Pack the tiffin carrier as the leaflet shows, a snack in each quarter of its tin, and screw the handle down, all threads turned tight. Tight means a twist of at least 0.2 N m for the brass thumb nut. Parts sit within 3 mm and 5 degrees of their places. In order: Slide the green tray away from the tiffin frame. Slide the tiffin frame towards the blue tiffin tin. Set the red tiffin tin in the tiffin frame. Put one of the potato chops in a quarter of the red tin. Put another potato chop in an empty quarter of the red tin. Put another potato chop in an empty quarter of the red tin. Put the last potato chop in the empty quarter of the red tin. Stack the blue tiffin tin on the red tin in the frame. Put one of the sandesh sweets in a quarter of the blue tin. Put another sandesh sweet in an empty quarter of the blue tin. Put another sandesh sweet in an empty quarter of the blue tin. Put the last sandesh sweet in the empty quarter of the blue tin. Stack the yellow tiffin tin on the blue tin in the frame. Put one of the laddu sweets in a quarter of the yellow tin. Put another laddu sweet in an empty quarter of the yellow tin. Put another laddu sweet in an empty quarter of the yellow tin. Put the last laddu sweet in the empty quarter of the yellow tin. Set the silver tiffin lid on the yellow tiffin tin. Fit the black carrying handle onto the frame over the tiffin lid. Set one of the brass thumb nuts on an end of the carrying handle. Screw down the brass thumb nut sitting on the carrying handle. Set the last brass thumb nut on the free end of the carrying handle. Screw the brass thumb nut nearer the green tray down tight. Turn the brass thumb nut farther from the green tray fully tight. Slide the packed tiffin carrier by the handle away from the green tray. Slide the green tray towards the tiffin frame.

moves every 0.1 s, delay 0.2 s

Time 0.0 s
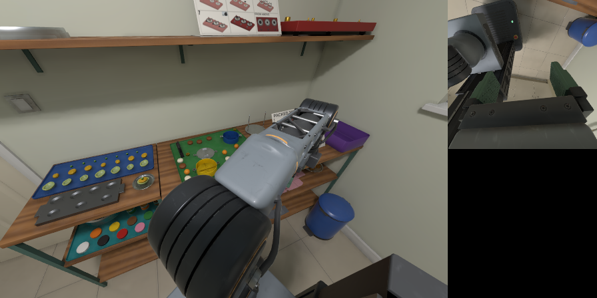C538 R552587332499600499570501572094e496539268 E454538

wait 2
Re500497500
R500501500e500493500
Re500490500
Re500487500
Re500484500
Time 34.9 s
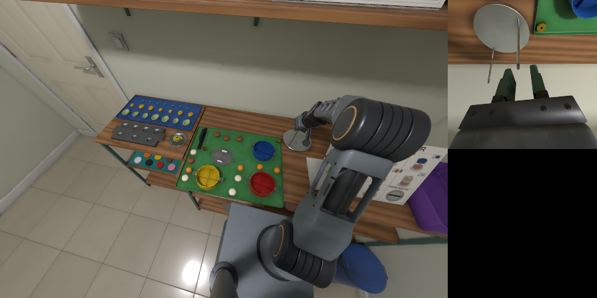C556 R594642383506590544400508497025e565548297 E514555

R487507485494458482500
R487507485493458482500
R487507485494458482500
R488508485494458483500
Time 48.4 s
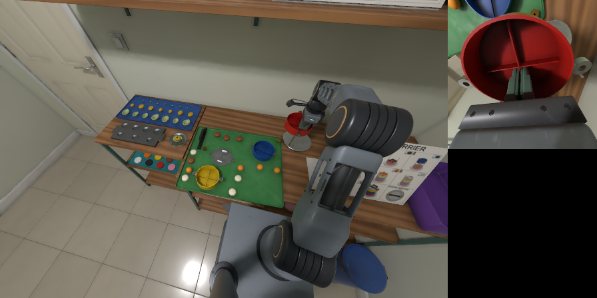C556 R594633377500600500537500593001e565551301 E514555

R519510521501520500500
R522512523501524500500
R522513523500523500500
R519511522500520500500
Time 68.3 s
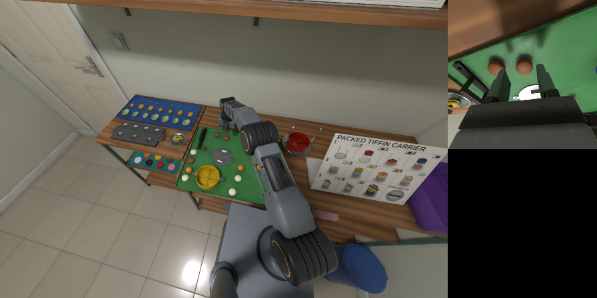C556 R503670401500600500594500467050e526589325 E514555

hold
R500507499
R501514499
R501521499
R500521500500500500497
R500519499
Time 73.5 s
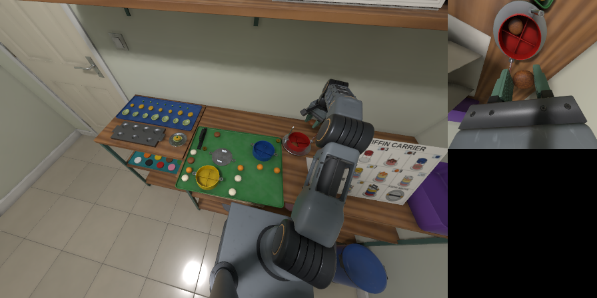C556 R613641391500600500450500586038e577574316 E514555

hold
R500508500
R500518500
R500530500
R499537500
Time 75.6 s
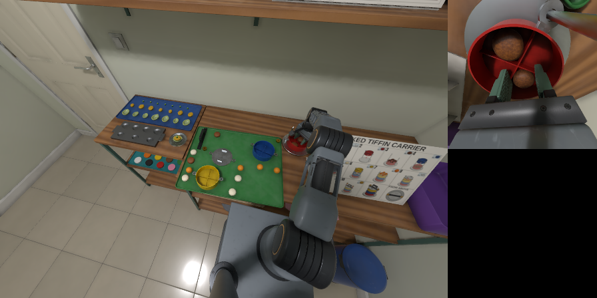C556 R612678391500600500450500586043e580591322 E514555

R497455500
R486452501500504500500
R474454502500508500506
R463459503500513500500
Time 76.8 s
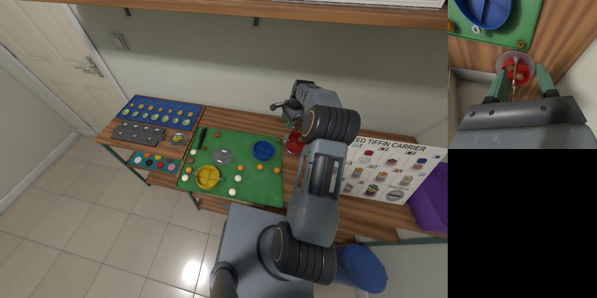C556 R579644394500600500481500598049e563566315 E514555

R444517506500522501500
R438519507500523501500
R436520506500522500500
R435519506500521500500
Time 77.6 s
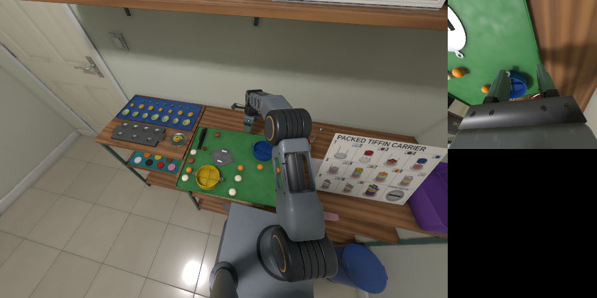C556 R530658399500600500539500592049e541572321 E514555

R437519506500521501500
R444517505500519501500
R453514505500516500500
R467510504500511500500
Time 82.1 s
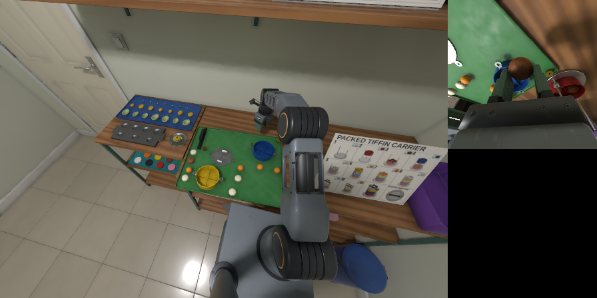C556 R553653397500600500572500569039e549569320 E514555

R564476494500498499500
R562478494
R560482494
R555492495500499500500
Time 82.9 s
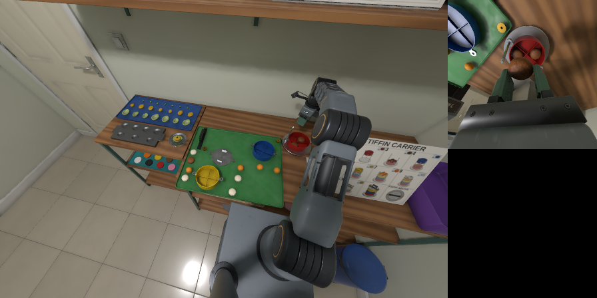C556 R602641392499600500569500572039e571569315 E514555

hold
R500500501500499499500
hold
R500500500500500500500
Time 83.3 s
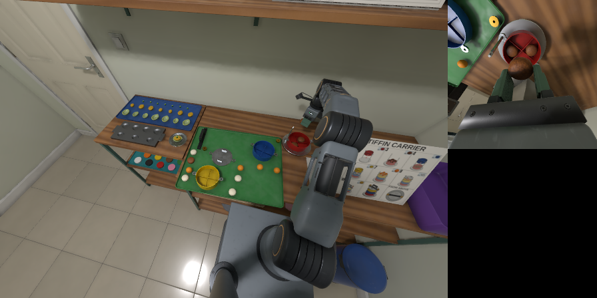C556 R606641392500600500569500572039e574572316 E514555

hold
hold
R500509500
R500521500
R500534500
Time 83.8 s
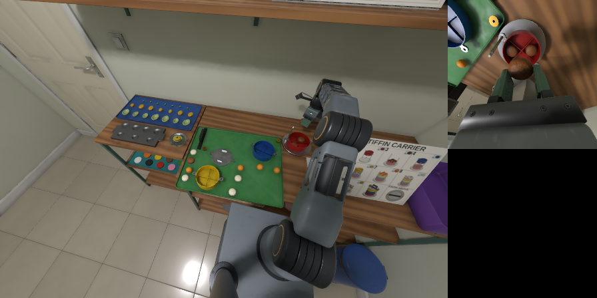C556 R606641392500600500569500572039e574572316 E514555

R500543500
R500547500
R500545500
R500538500
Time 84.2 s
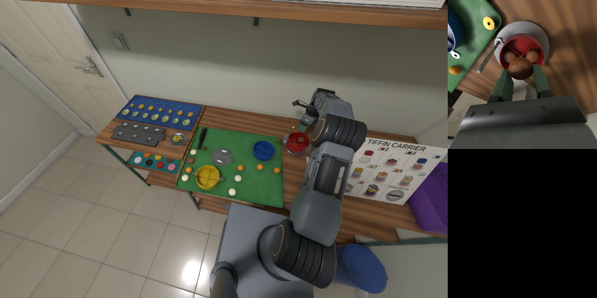C556 R606655392500600500569500572039e575576318 E514555

R500531500
R500522500
R500516500500500500505
R500509500
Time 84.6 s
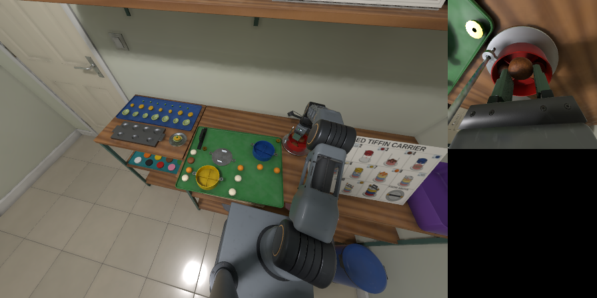C556 R606671392500600500569500572039e576585321 E514555

R500504500
hold
hold
hold
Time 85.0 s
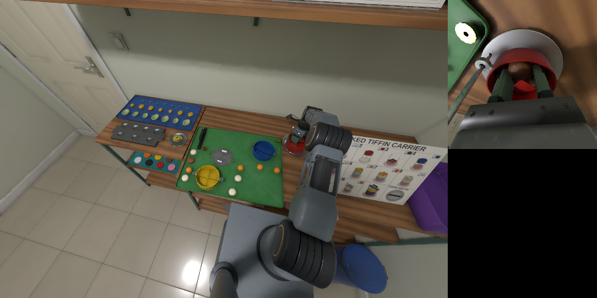C556 R606676392500600500569500572039e577587322 E514555

hold
hold
R500490500
R500478500
R500464499
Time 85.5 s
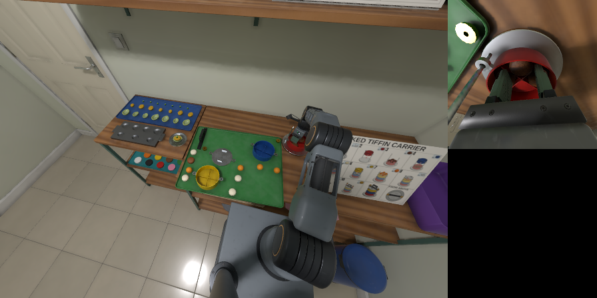C556 R606676392500600500569500572044e577587322 E514555

R499455499500500500506
R497448499
R494448498
R491457497
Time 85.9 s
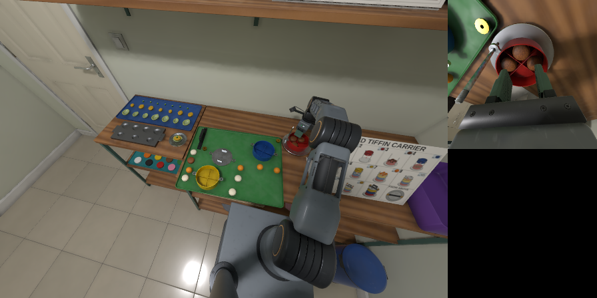C556 R606659392500600500569500572044e576579319 E514555

R486469497500499500500
R472483494500498500500
R457493491500498500500
R446499488499498500500
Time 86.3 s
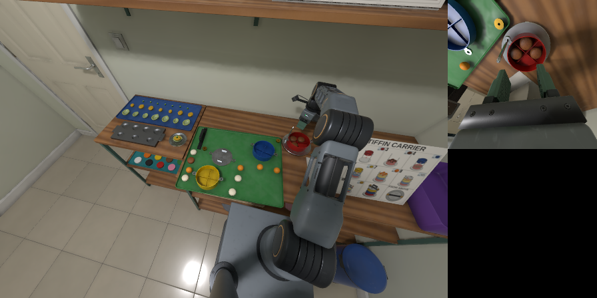C556 R601643391500600500568499573050e572569315 E514555

R441503487499498501500
R438508486500497501500
R436512485500496500500
R434514485500496500500
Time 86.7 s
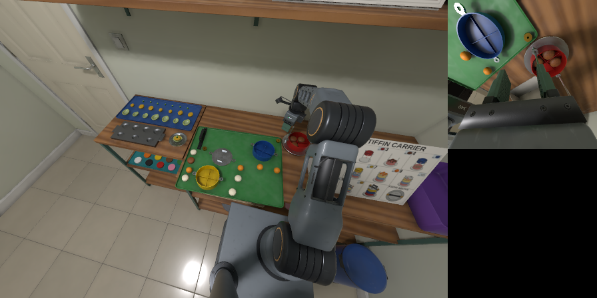C556 R578643385500600500566500575050e562559310 E514555

R434515486500497501500
R435515485500497501500
R435515485500497501500
R435514485500497500500
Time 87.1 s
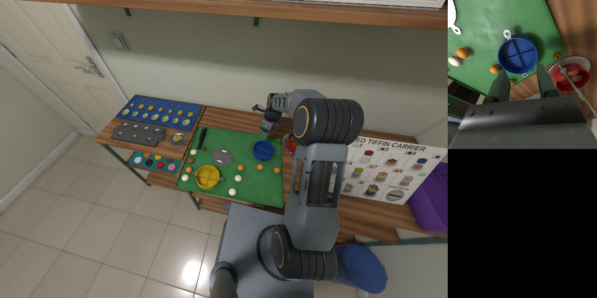C556 R550649379500600500562500578050e550553307 E514555

R435514486500497500500
R435515486500497501500
R435515486500497501500
R435514485499497501500
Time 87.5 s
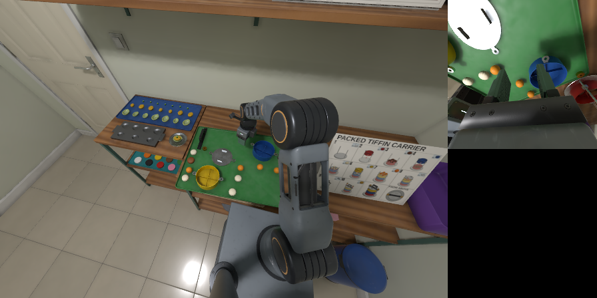C556 R522655372501600500558499581050e538553306 E514555

R434514486500497501500
R435515486500497501500
R435514486500497500500
R435514485500497500500
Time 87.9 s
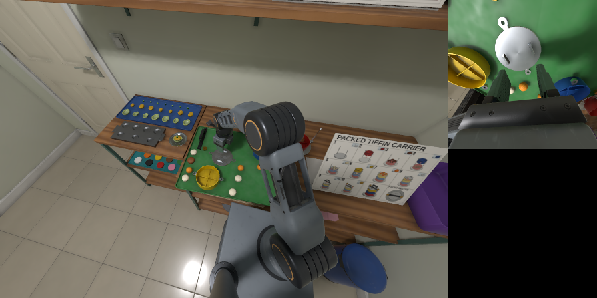C556 R494661365500600500555500584050e524557306 E514555

R436514486500496501500
R442513488500497501500
R452510490500498501500
R467507493500498501500
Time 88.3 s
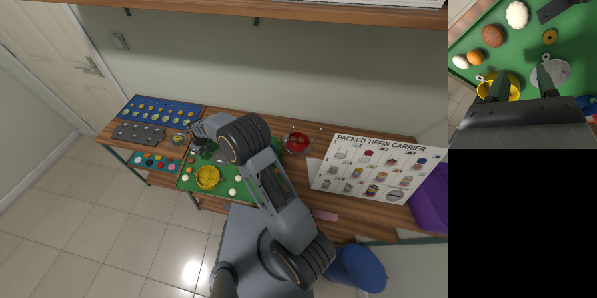C556 R467668359501600500551500586050e510565305 E514555

R480504496
R491502499
hold
R500500500
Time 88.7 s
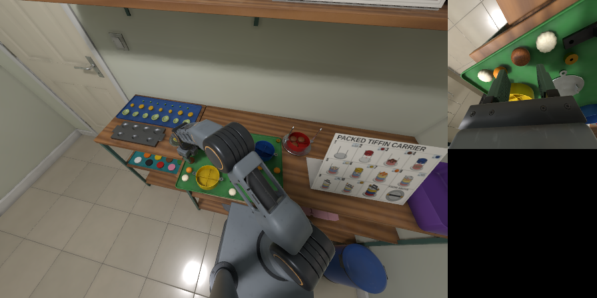C556 R454670356500600500549500587050e502571304 E514555

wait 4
R502506500
R503513499
R503520499
R501522499500500500497
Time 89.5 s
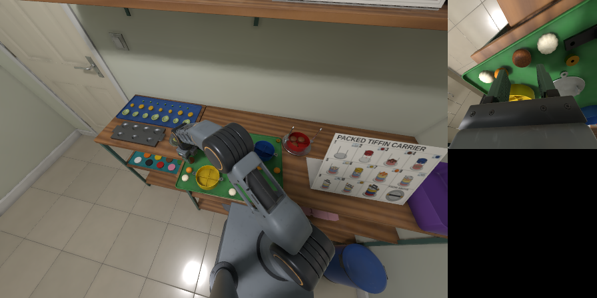C556 R454671356500600500549500587050e501572304 E514555

R500519500
R500513500
R500507500
R501503500500500500497
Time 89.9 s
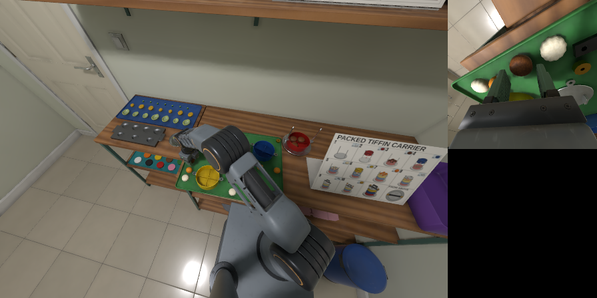C556 R455680355500600500549500587050e500577306 E514555

hold
R500499500500500500497
hold
R500500500500500500497
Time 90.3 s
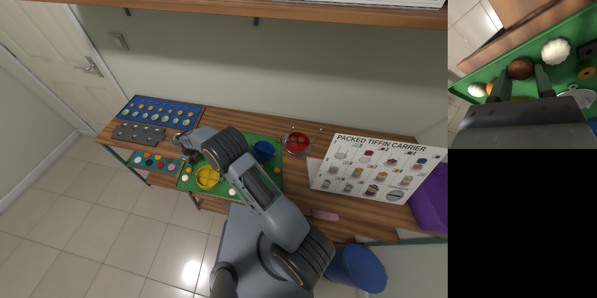C556 R455682356500600500549500587044e500578306 E514555

hold
R500500500500500500497
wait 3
R502491500500500500497
R505483500
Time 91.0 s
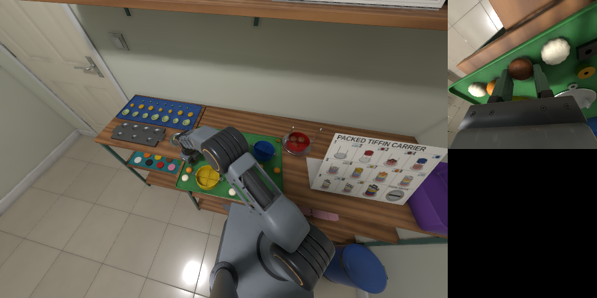C556 R455682356500600500549500587039e500578306 E514555

R509483501
R511488502500502500500
R510493502500507500500
R510496502500512500500
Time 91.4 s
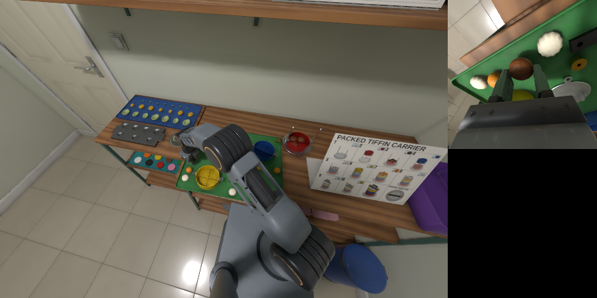C556 R457676356500600500549500587039e502574306 E514555

R521495504500518500500
R536491506500524500500
R551487508499531500500
R560485510499536500500
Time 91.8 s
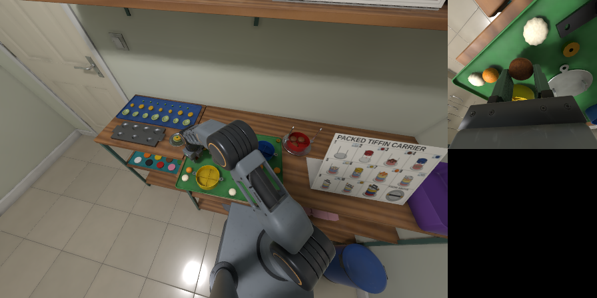C556 R463674357500600500563500578039e505570306 E514555

R564485511500539500500
R564484511500540500500
R564484511500540500500
R565484511500540500500
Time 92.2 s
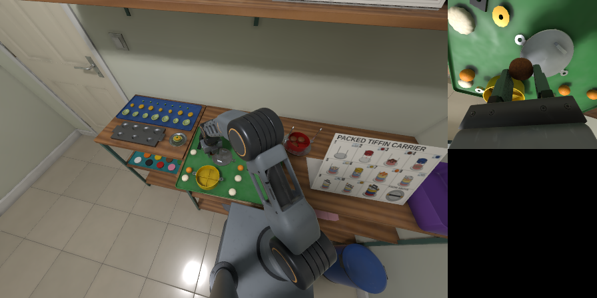C556 R487668361500600500593500537039e518560306 E514555

R565484511500541500500
R565484511499541500500
R565484511499540499500
R565484511500539499500
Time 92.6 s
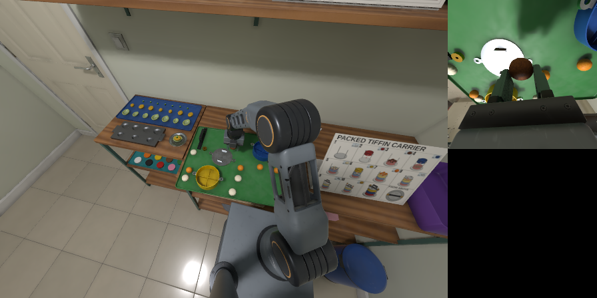C556 R514661366499600500598501478039e532554305 E514555

R564484511500539499500
R564484511500539500500
R564484512500539500500
R563484511500538500500
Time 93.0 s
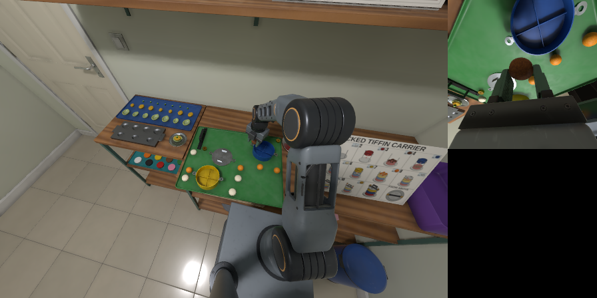C556 R541654371500600500569500428039e545551304 E514555

R555486509500534499500
R545489508500529499500
R534492506500524499500
R527493505500522500500
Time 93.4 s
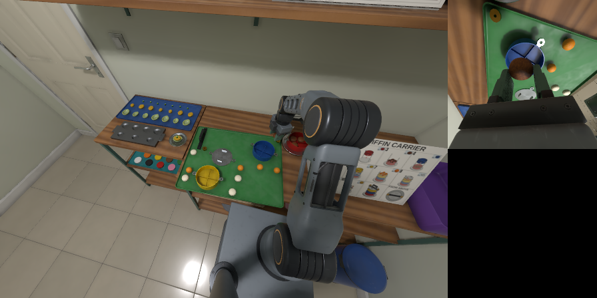C556 R567648375500600500521500402039e556552304 E514555

R529492505500523500500
R534492506500524500500
R535493506500517500500
R533494505500511500500
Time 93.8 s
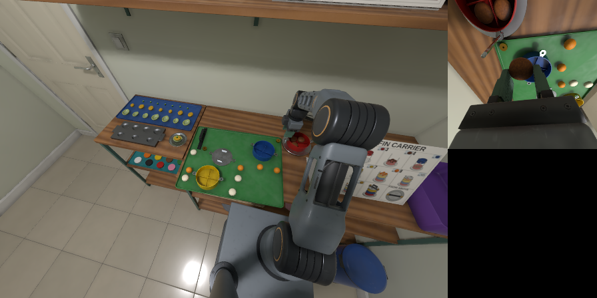C556 R581644378500600500485500401039e562554306 E514555

R530496505501513499500
R529498505501518499500
R534499506500523500500
R539498507500525500500
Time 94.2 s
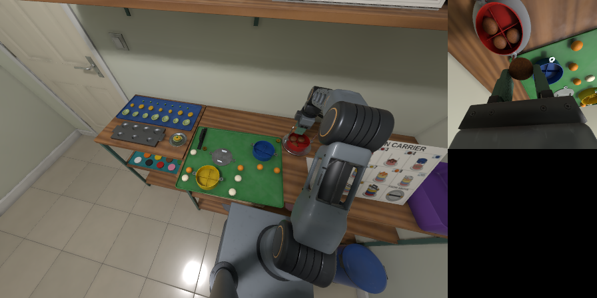C556 R595642380500600500463500407039e568558307 E514555

R533499505500520500500
R520499503500512500500
R508499502500506500500
hold
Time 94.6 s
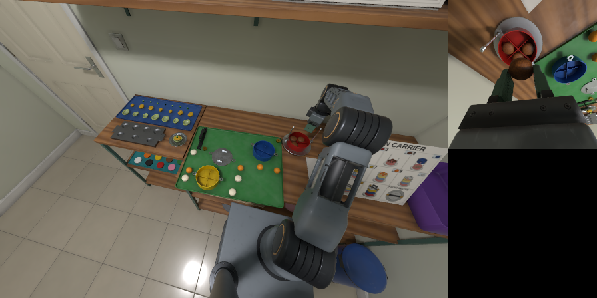C556 R609642383500600500435500424039e575564310 E514555

hold
R500500500
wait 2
R500509500
R500521500
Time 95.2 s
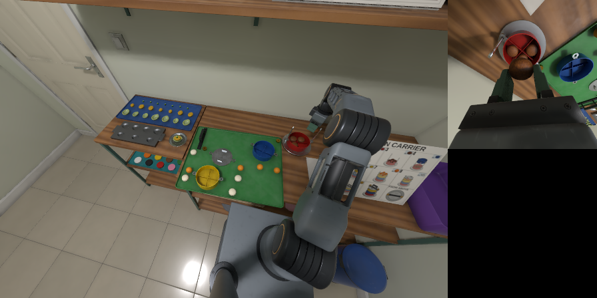C556 R611641384500600500431499428039e576566311 E514555

R500535500
R500543500
R500546500
R501544500
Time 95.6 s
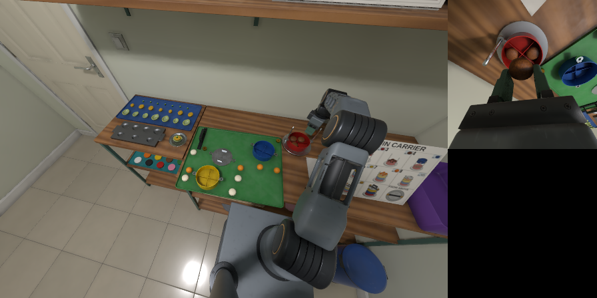C556 R612650384500600500431499428039e577569312 E514555

R501538500
R500531500
R500523501
R500517501501500500505
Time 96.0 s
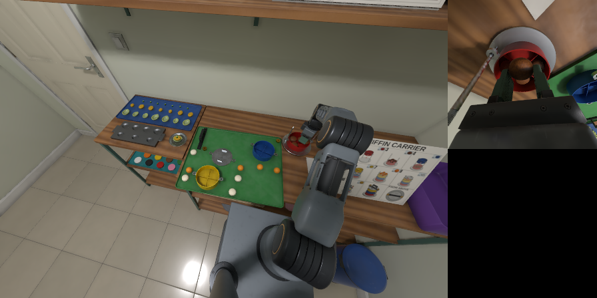C556 R612668383500600499431499428039e579577316 E514555

R500509500
hold
R500500500
hold
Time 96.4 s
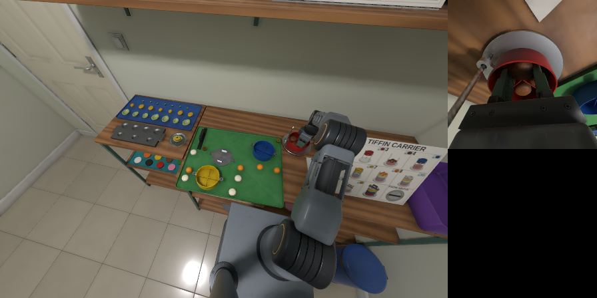C556 R612676383500600500431500428039e580581318 E514555

hold
hold
hold
R500491500
R500480499
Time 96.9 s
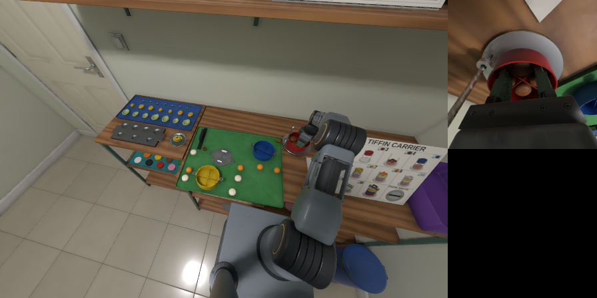C556 R612676384500600500431500428044e580581318 E514555

R500468499
R499463499499499500500
R496469497499497500500
R491480492500492500497
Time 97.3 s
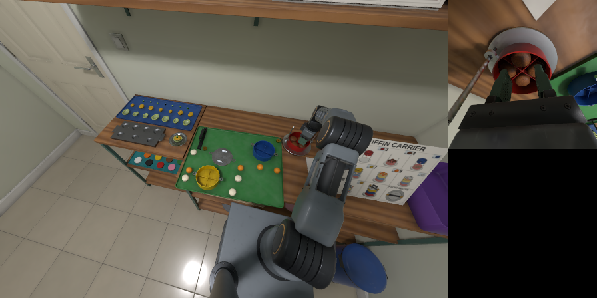C556 R612666383500600500431500428044e579577316 E514555

R481492482500480500500
R470500474500469500500
R461505470500462499497
R457508471500458499497
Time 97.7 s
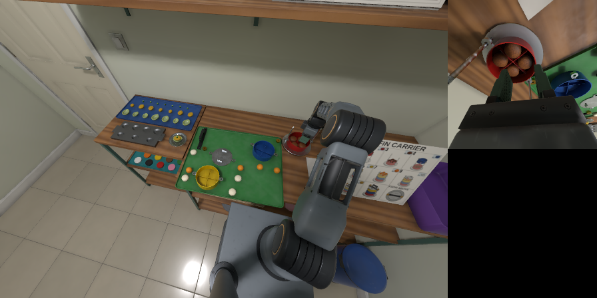C556 R606659378500600500448500415040e576567312 E514555

R454509475499457500497
R453509481499457500497
R452508487499458500497
R453507492499460500497
